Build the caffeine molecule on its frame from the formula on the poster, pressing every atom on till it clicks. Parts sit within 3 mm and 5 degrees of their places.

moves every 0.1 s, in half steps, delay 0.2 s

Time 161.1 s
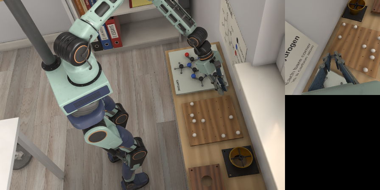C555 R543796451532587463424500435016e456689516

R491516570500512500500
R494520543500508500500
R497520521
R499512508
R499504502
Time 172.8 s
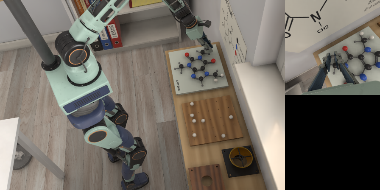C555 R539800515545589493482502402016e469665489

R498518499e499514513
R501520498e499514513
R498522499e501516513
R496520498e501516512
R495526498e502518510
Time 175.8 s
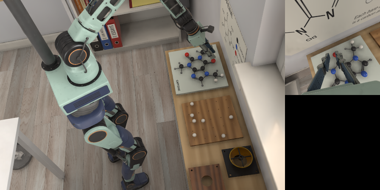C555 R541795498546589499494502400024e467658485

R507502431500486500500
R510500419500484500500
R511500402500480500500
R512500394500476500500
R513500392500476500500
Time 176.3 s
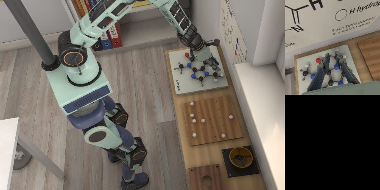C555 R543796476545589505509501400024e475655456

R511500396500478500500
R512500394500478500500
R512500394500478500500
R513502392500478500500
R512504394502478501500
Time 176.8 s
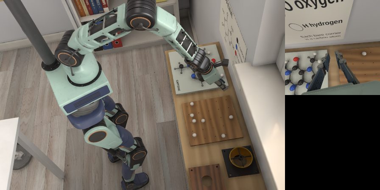C555 R547795447543589514530501405024e473658424

R511504396500478500500
R509510406500480500500
R508514427500486500500e490532449
R505518454500492500500e497526472
R503518479e503520488
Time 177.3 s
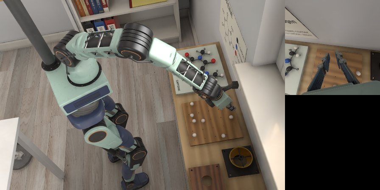C555 R550797421540589523547501412024e468666403

hold
hold
hold
R500500500500498500500
hold
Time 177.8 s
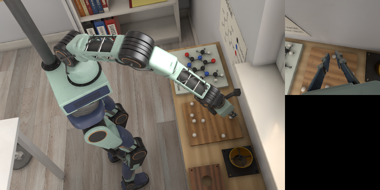C555 R550800419539589523548501412024e468668401

hold
hold
R502516501
R503530499
R503532499
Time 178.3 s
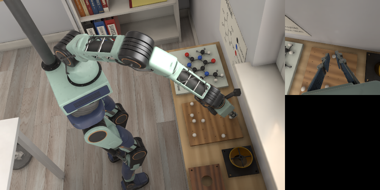C555 R550801419539589524549501413024e469670401

R501522498
R500514500
R500510500
hold
hold
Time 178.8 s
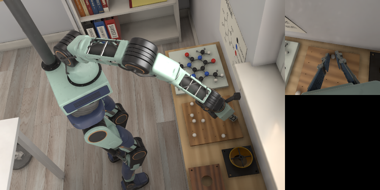C555 R551807418539589524549501413024e470675399

R500500500500500500476
hold
hold
hold
hold
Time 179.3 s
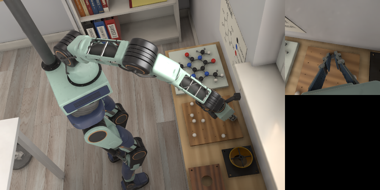C555 R551807418539589524549501413015e470675399

hold
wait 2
R500488500
R498476504
R498458514
R499450532
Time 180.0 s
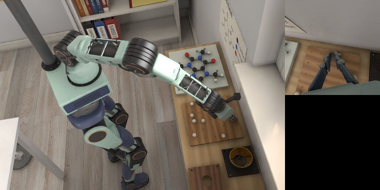C555 R551805418539589524549501413015e470672400

R497458562
R494474587500500500500
R493488600
R492496602
R492502602
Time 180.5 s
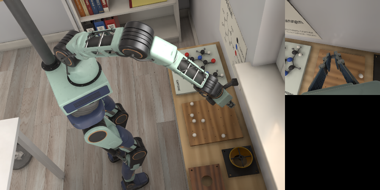C555 R549795434539589523549501413015e471662411

R493500600
R492500602
R491500603
R492502602
R495504596
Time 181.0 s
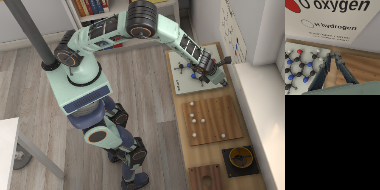C555 R547796462539589524549501413015e476659429

R493508589
R494514572498500499500
R497518547
R499518522
R499510506
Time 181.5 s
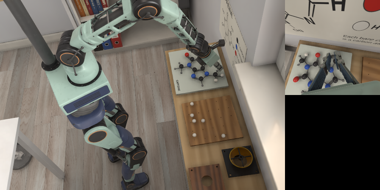C555 R545798485539589523549501413015e479661447

hold
hold
R500500500
hold
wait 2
R500508500
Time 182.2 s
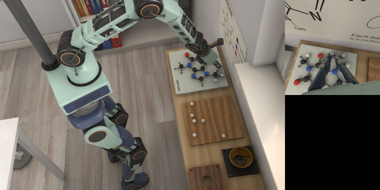C555 R545800486539589523549501413015e479662447

R500514500
R499518502
R500518500
R498518499
R498522499
R496522498
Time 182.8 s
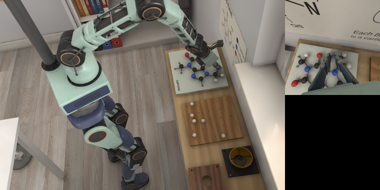C555 R545804486539589523549501413015e481665446

R494528499
hold
hold
R497518501
R499508502
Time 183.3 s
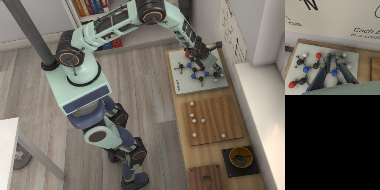C555 R544804486541588523549500413015e482666445

hold
R499506502
hold
hold
R500502500
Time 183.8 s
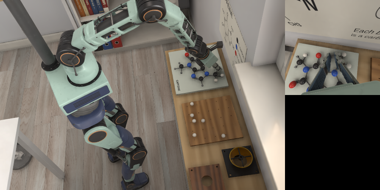C555 R545804486540589523549500413015e481666446

R500496500
hold
hold
hold
R500496500502500501510
R500496500500500500509
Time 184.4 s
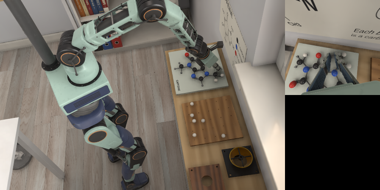C555 R545804486539589523549501413015e481666446

R498498499500500500500
hold
R501494498
R500482500
R494472489499498502500
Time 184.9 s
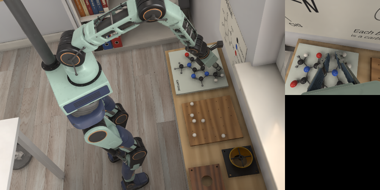C555 R544804486539589523549501413024e481665446

R486464468497496503500
R476466441495492506500
R467478422491488509500
R462490409490486513500
R459498405490486513500
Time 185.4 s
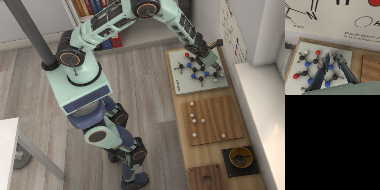C555 R541796477536591522553500415024e475656442

R457502404490486513500e484484471
R457502404490486513500e486486476
R458500407491488511500e486488476
R459500405489488510500e487490475
R459500405488486512500e489494475
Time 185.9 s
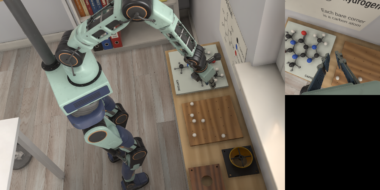C555 R530795451523596517564499423024e471651432

R458502403490486513500e491496476
R460502403490486513500e492498479
R460500403488486512500
R459500405488486512500
R457504404491486511500
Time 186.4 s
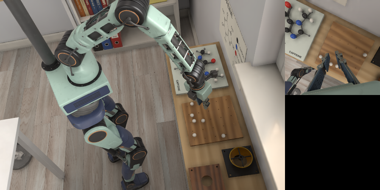C555 R519796425511599510573499432024e468650425

R460512412491488511500
R467522426491490509500
R479526449492494508500
R488526473496496505500
R497518492
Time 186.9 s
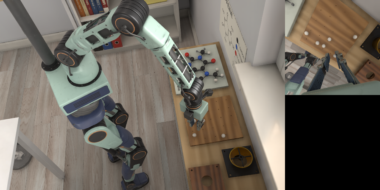C555 R509799402501600502581501441024e468654418

hold
R500502500
hold
hold
hold
hold
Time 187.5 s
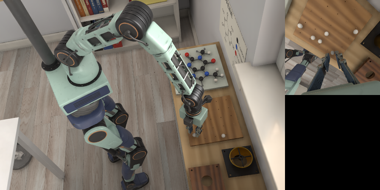C555 R508802400499600501581501442024e469656418

hold
R500510500
R500522500
R502526501
R502520501
R500514500
R500508500
